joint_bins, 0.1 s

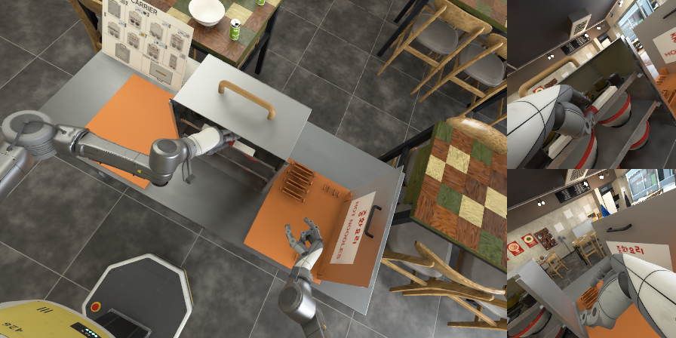R joints 78 98 -121 115 -47 -33 -140, 605 -408 275, 63 62 -46, 70 -71 0, 31, tips 13 18 134, 16 84 136, 6 47 80, -11 44 71. L joints 68 34 -75 101 13 -57 77, 724 -63 261, 39 -18 -90, -81 39 -43, 23, tips 23 -70 120, 26 -119 132, 6 -100 137, -11 -43 71. Torso joints 808. Base. Camera 382 -204 1077, 37 1 -93, 44 -88 17

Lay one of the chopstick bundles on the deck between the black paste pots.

128 128 128 128 128 128 128 78 128 128 128 128 128 128 128 128 128 128 128 128 128 126 129 120 129 134 126 21 128 128 128 128 128 128 128 128 128 128 128 128 128 128 128 128
